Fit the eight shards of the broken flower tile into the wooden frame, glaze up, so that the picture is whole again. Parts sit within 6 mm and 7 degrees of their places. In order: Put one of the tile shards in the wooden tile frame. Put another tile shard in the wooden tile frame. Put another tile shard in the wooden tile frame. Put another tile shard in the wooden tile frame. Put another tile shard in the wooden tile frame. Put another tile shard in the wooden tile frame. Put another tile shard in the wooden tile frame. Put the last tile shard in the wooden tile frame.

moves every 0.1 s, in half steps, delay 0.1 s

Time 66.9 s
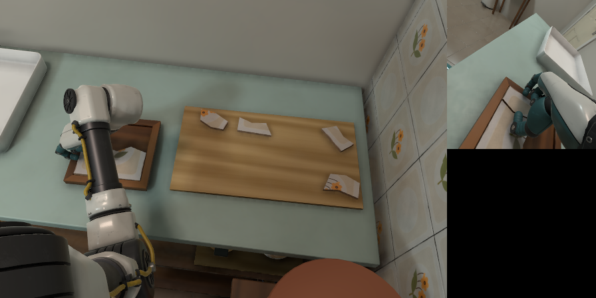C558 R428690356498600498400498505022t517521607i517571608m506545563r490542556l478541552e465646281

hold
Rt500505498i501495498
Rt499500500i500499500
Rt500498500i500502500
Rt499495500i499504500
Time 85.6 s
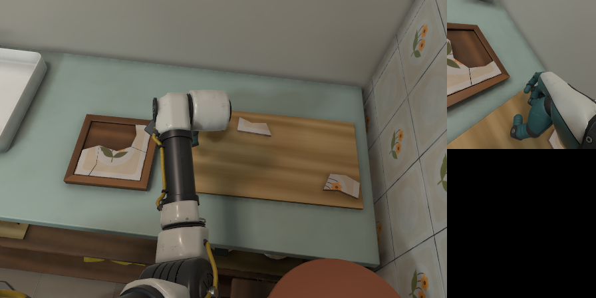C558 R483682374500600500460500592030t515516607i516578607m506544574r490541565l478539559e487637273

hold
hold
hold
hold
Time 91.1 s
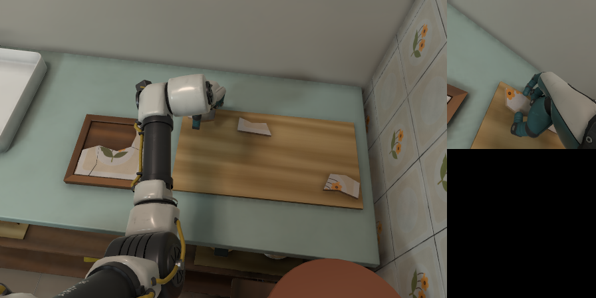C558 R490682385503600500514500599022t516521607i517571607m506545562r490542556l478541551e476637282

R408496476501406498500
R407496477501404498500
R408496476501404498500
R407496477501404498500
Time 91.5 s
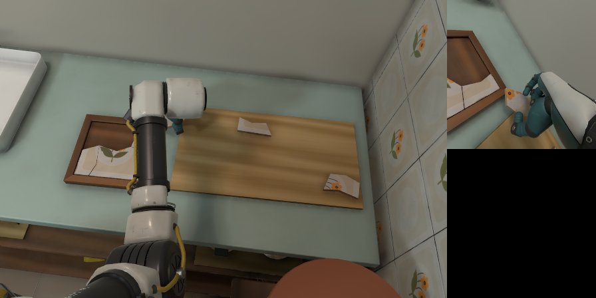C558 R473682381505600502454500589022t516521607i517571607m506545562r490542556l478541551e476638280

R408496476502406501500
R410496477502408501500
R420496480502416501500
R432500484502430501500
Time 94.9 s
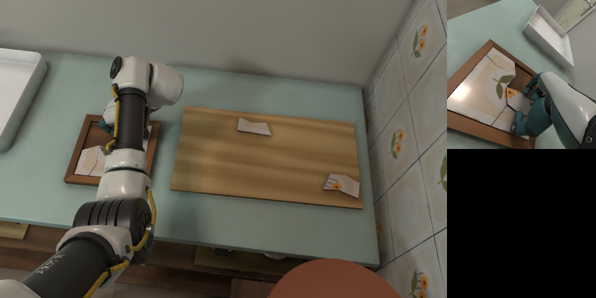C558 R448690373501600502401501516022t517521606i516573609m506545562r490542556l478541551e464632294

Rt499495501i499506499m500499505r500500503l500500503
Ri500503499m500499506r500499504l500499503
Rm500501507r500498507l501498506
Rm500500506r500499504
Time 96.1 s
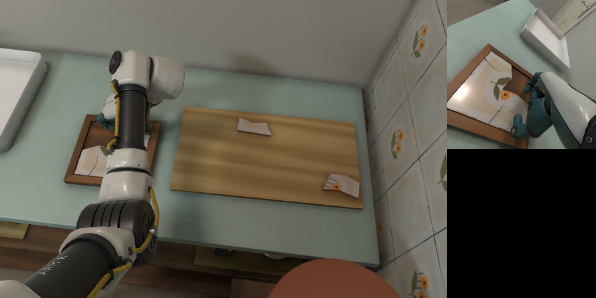C558 R449685373501600502401501516030t516516607i516579608m506543574r490541566l478539559e465632293

R581484479499504502500
R606492472499508502500
R627496468499514502500
R634498466500520500500
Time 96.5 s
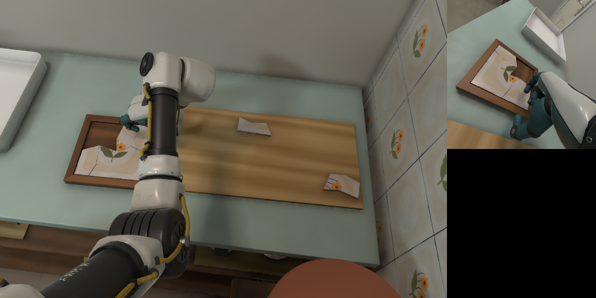C558 R466682369501600501402500519030t516516607i516579608m506543574r490540566l479539559e477632290

R639498465500526500500
R637496465500530500500
R638496467500536500500
R638496467500542500500
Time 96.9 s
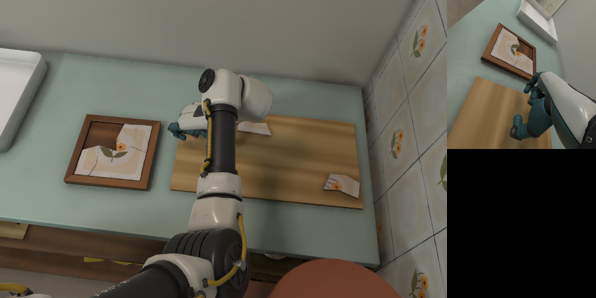C558 R493682363501600501407500536030t516516607i516579608m506543574r490540566l479539559e497627281

R638496467500550500500
R639496465500554500500
R637496465500560500500
R638496467500566500500
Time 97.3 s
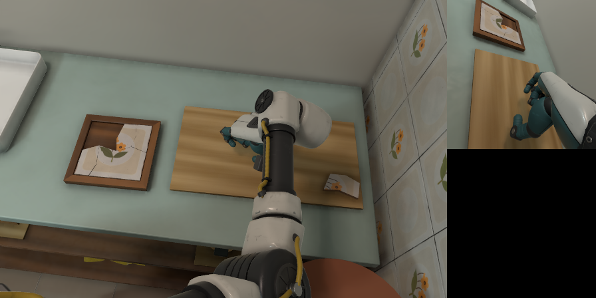C558 R521682358500600500424500565030t516516607i516579608m506543574r490540566l479539559e514618271

R638498467500572500500
R639496465500576500500
R637496465500582500500
R633496467501586498500
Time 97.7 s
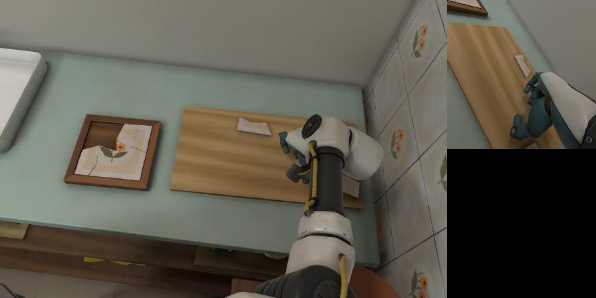C558 R545682352500600500458500591030t516516607i516579608m506543574r490540566l479539559e524608263

R619498469501582498500
R598500474501570498500
R568502483501550498500
R540502490498534499500
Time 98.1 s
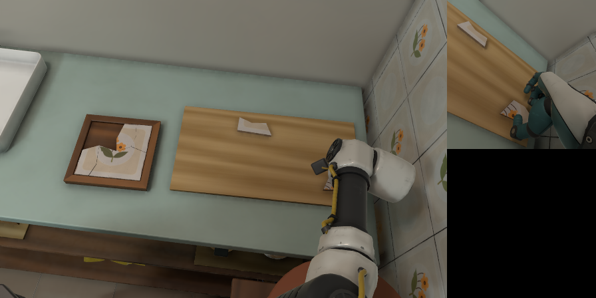C558 R571682347499600500515500599030t516516607i516579608m506543574r490540566l479539559e526605260

R516500495498516499500
hold
hold
hold
hold
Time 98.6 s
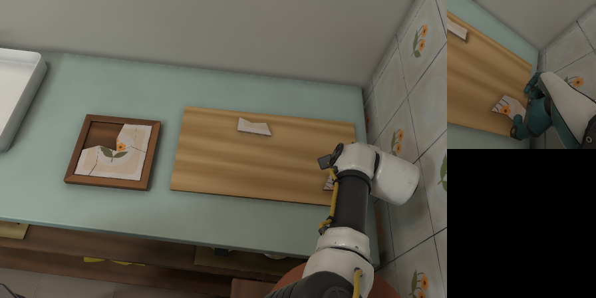C558 R575683346499600500525500597030t516516607i516579608m506543574r490540566l479539559e525607261

hold
R491496498
hold
R494494498
hold
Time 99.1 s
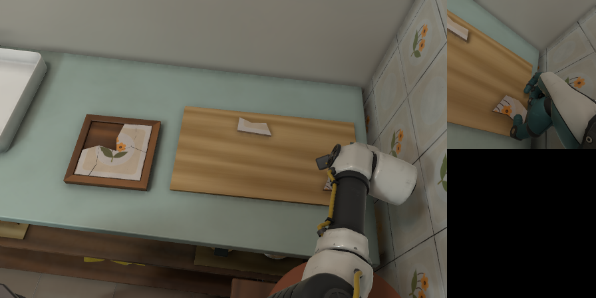C558 R574683346500600500525500597030t516516607i516579608m506543574r490540566l479539559e525607260

hold
hold
R497504498500502500500
R498512496
R496524495
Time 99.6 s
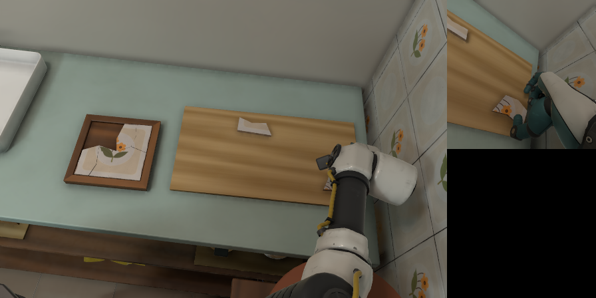C558 R575684346500600500525500597030t516516607i516579608m506543574r490540566l479539559e525607260

R497526498
R497528498
R497522498500500497500
R495514496
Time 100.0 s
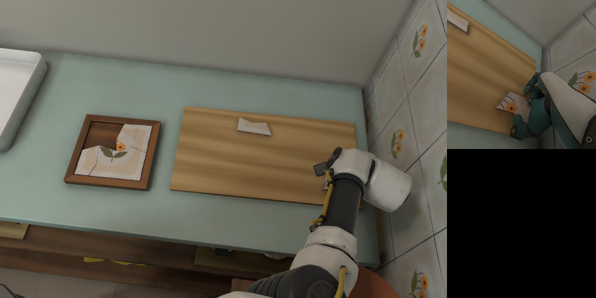C558 R575690345499600500526500597030t516516607i516579608m506543574r490540566l479539559e522611264

R494504498
hold
R496496499
R497496498
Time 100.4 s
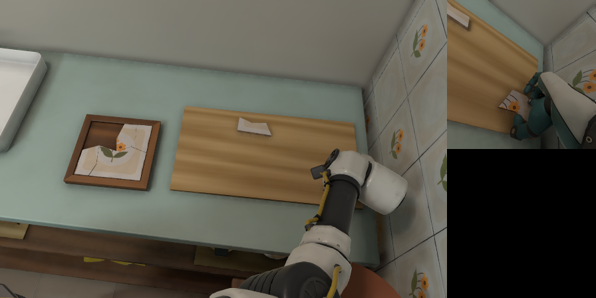C558 R575691345500600500526500597030t516516607i516579608m506543574r490540566l479539559e520612265

hold
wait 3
R497492498
hold
hold
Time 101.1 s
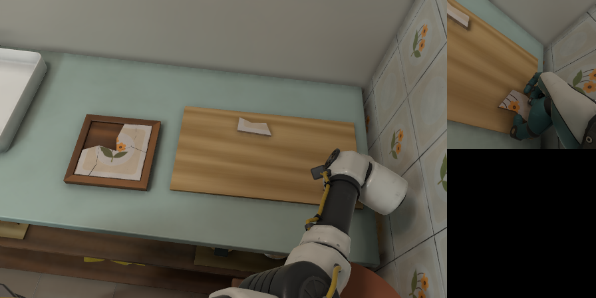C558 R575692345500600500526500597030t516516607i516579608m506543574r490540566l479539559e520612266

hold
Rt500504500i500495500
Rt501505500
Ri501495500
Rt501504500i501495500
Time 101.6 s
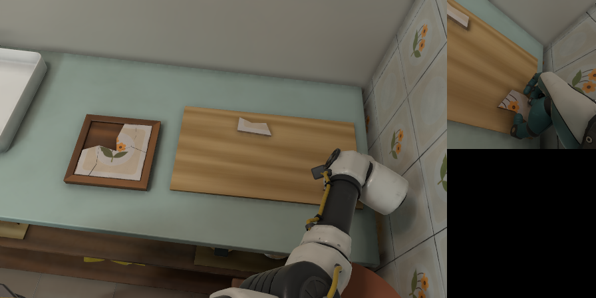C558 R575691345500600500526500597025t516519607i516575608m506543574r490540566l479539559e520612265

Rt500499500i500499500
Rt500502499i500496499m500500499r500500499
Rt500506498i501493497m500500497r500500497l500500497
Rt500508497i501491496l501500497
Rm500500497r500500497
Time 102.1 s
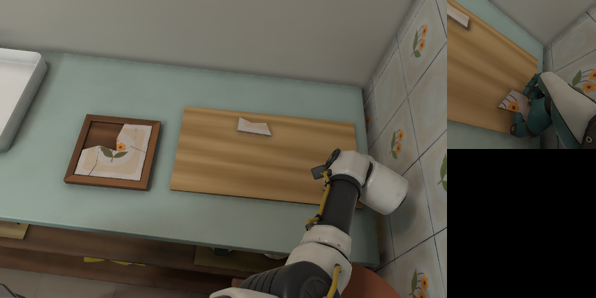C558 R575691345500600500526500597024t516519607i516573608m506543572r490540564l478539558e520612265

Rt500509498m500500497r500500497l501501498
Rm500500497l500500498
Rm500500497r500500497l500500498
Rt500509497m500500497r500500497l500500498
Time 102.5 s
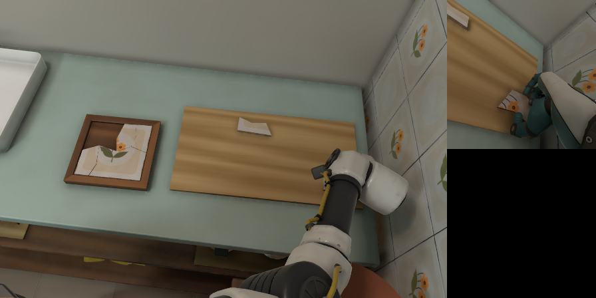C558 R575691345500600500526500597024t517519607i516573608m506544569r490540561l479540555e520612265

hold
R496490499m500500497r500501498l500501498
R496482499
R494468498
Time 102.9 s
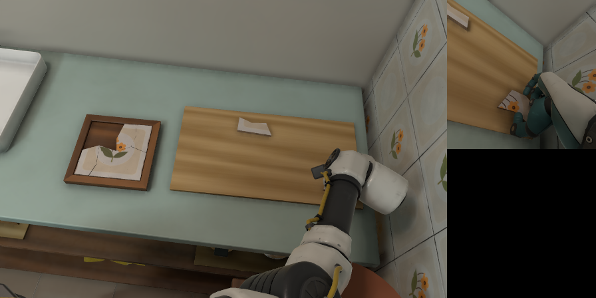C558 R575691346500600500526500597024t517519607i516573608m506544565r491540558l479540553e521612265

R492458497m500501498r499501499l500501499
R480454500501494498500
R461458505500484497500
R433470512498472499500r500501499
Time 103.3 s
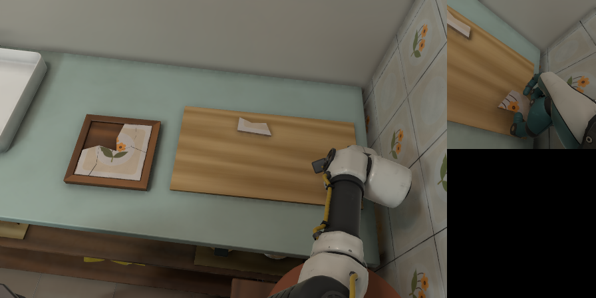C558 R574685346501600500524500597024t517519607i516573608m506544563r490541557l478542552e525608260

R406482519498462499500
R386492522501454498500
R373496525501448498500
R369496527501446498500
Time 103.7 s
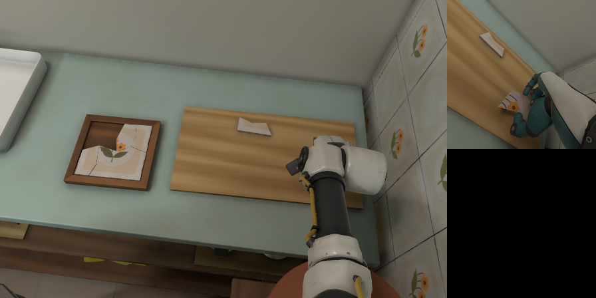C558 R558682349503600500501500600024t517519607i516573608m506545563r490542556l478542551e528604255

R368496528500444500500
R376494524500448500500
R393494522500454500500
R418496516501466498500
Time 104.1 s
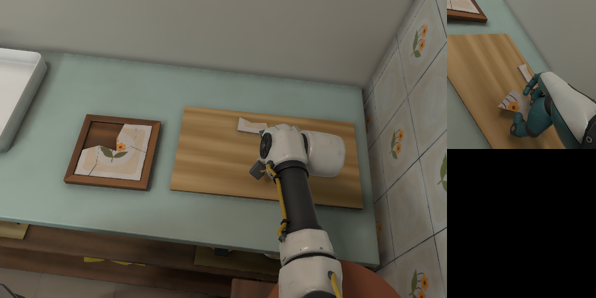C558 R533681354503600502465500594024t517519607i516573608m506545563r490542556l478542551e525610256

R443496512500476500500
R468496506500488500500
hold
hold
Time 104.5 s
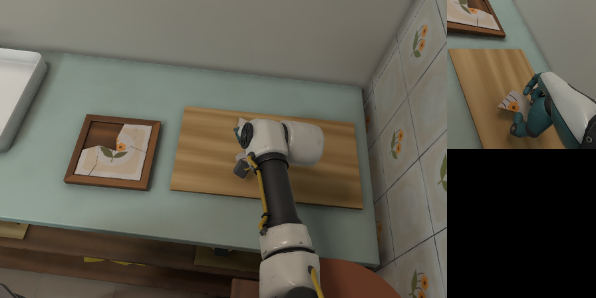C558 R521681356504600502449500586024t517519607i516573608m506545563r490542556l478542551e521615258

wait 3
R498498499
R500500500
hold
hold
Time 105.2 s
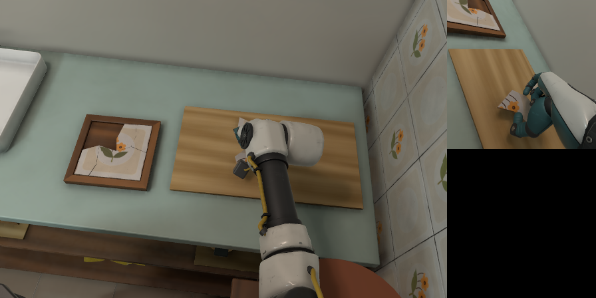C558 R521682356504600503449500586024t517519607i516573608m506545563r490542556l478542551e520615258

hold
B500501501
B502507511
B506518527
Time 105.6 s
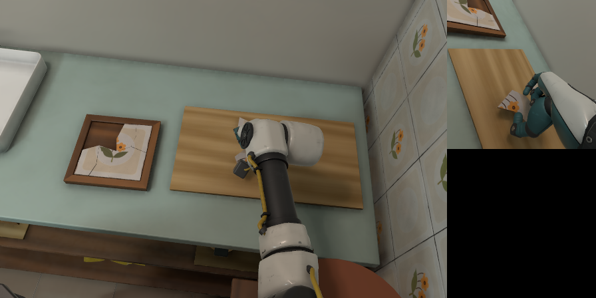C558 R521682357504600503449500586024t517519607i516573608m506545563r490542556l478542551e520615259

B508526541
B509529544
B507522534
B504511516
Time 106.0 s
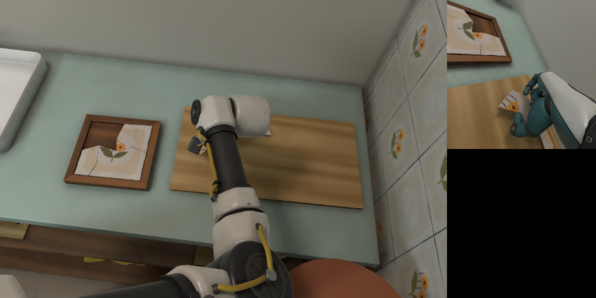C558 R493681370504600503439500579024t517519607i516573608m506545563r490542556l478542551e507615271

hold
hold
hold
hold
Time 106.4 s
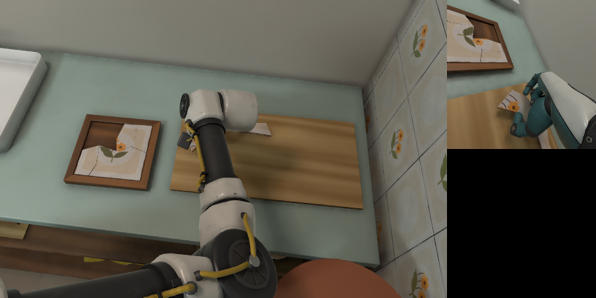C558 R491682371503600503438500578024t517519607i516573608m506545563r490542556l478542551e503615274

hold
hold
hold
hold
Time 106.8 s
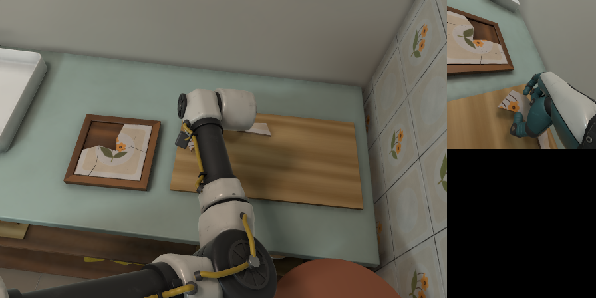C558 R491682371503600503438500578024t517519607i516573608m506545563r490542556l478542551e503615274

R488496499500496500500
R473496499500490500500
R448496503501478498500
R426496504501470498500
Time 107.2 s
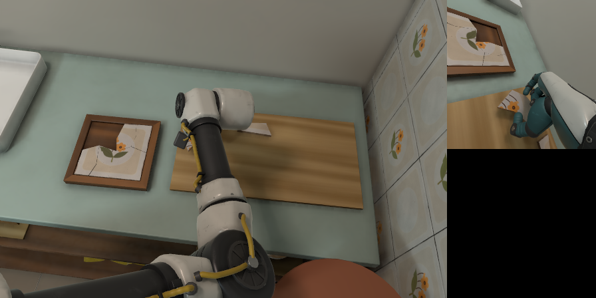C558 R488682371503600503435500576024t517519607i516573608m506545563r490542556l478542551e502616274

R402496506501460498500
R385496506501452498500
R376496509501446498500
R374496507501446498500
